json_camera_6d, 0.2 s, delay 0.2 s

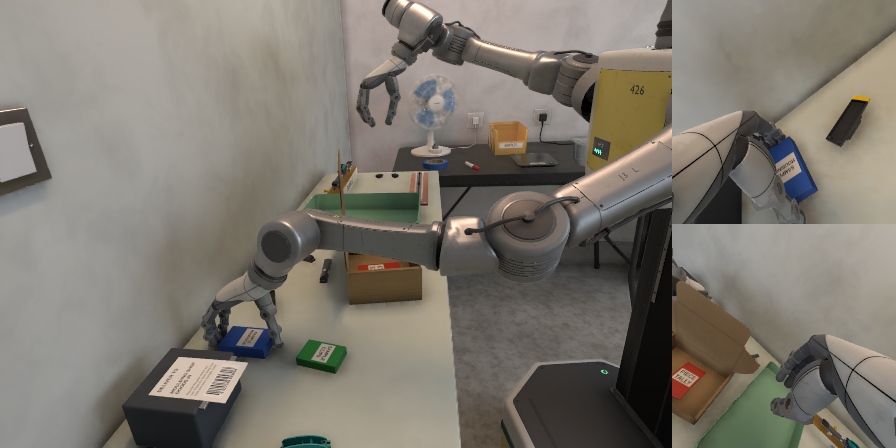R 110 -259 1014, 9 92 38, -100 7 5, 24, tips 15 31 135, 25 71 135, 6 71 135, -11 72 131. L -159 204 747, 8 92 38, 97 2 -25, 102, tips 9 8 133, 25 -110 135, 7 -110 135, -11 -111 131. Base. Camera 1257, -9 -92 -38
{"right": {"position": [0.110, -0.259, 1.014], "rotation": [-0.014, 0.378, -0.926, -0.996, 0.074, 0.046], "gripper": 0.024, "thumb": [0.015, 0.031, 0.135], "index": [0.025, 0.071, 0.135], "middle": [0.006, 0.071, 0.135], "ring": [-0.011, 0.072, 0.131]}, "left": {"position": [-0.159, 0.204, 0.747], "rotation": [0.236, -0.386, 0.892, 0.969, 0.022, -0.246], "gripper": 0.102, "thumb": [0.009, 0.008, 0.133], "index": [0.025, -0.110, 0.135], "middle": [0.007, -0.110, 0.135], "ring": [-0.011, -0.111, 0.131]}, "base": [0.000, 0.000, 0.000]}

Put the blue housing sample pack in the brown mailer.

{"right": {"position": [0.110, -0.259, 1.014], "rotation": [-0.014, 0.379, -0.925, -0.996, 0.074, 0.046], "gripper": 0.024, "thumb": [0.015, 0.031, 0.135], "index": [0.025, 0.071, 0.135], "middle": [0.006, 0.071, 0.135], "ring": [-0.011, 0.072, 0.131]}, "left": {"position": [-0.159, 0.205, 0.748], "rotation": [0.236, -0.385, 0.892, 0.969, 0.022, -0.246], "gripper": 0.091, "thumb": [0.010, 0.002, 0.133], "index": [0.025, -0.105, 0.135], "middle": [0.007, -0.105, 0.135], "ring": [-0.011, -0.106, 0.131]}, "base": [0.000, 0.000, 0.000]}
